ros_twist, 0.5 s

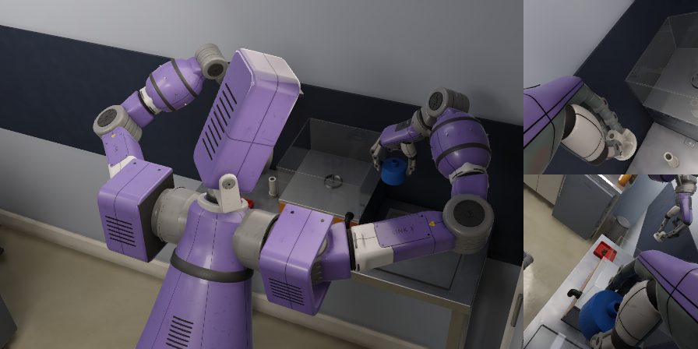R 473 -247 309, 0 0 -100, -3 100 0, 52, tips 15 12 124, 24 79 126, 6 79 125, -10 43 56. L 577 174 299, 0 0 -100, -86 51 0, 8, tips 15 -36 124, 24 -59 126, 6 -58 124, -10 -42 56. Base. Camera -748 -568 1380, 66 37 -65, 43 -90 -7

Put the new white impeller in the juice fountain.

right_twist: {linear: {x: 0.000, y: 0.000, z: 0.000}, angular: {x: 0.00, y: 0.00, z: 0.00}}
right_gripper: {position: 0.037}
right_thumb: {thumb_x: 0.000, thumb_y: 0.000, thumb_z: 0.000}
right_index: {index_x: 0.000, index_y: 0.000, index_z: 0.000}
right_middle: {middle_x: 0.000, middle_y: 0.000, middle_z: 0.000}
right_ring: {ring_x: 0.000, ring_y: 0.000, ring_z: 0.000}
left_twist: {linear: {x: -0.014, y: -0.237, z: 0.000}, angular: {x: 0.00, y: -0.01, z: -0.06}}
left_gripper: {position: 0.000}
left_thumb: {thumb_x: -0.002, thumb_y: 0.000, thumb_z: 0.000}
left_index: {index_x: 0.000, index_y: 0.000, index_z: 0.000}
left_middle: {middle_x: 0.000, middle_y: 0.000, middle_z: 0.000}
left_ring: {ring_x: 0.000, ring_y: -0.002, ring_z: -0.002}
cmd_vel: {linear: {x: 0.000, y: 0.000}, angular: {z: 0.000}}
